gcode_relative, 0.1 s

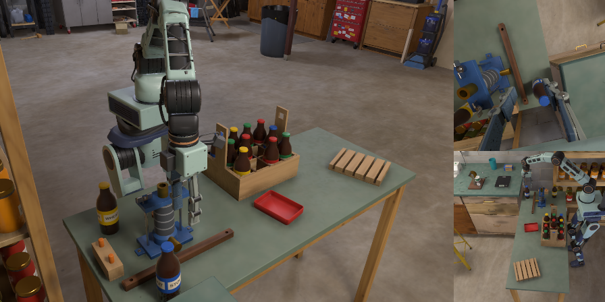R 575 -304 225, 0 1 -100, 99 -12 0, 58. Base. Camera 1118 -751 779, -60 64 -49, 71 70 5

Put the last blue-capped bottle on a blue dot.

G91 G1 X5.0 Y-17.8 Z-1.3 A-0.3 B-0.1 C0.0 S58.1
